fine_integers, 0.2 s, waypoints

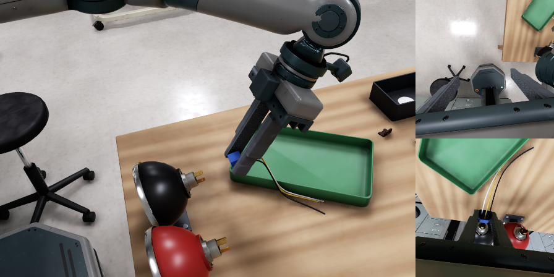R 623 -422 104, -51 9 -86, -16 -99 -1, 29. L 522 -18 398, 0 0 -100, 0 -100 0, 128. Camera 427 -816 563, 26 69 -68, 91 -42 -8
62311,-42195,10367,-29688,2411,8227,2922,52247,-1790,39766,-31395,-14,54,12800

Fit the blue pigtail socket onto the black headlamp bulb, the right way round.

59196,-41540,9851,-29752,2337,8344,1929,52236,-1763,39776,-31408,-15,29,12800
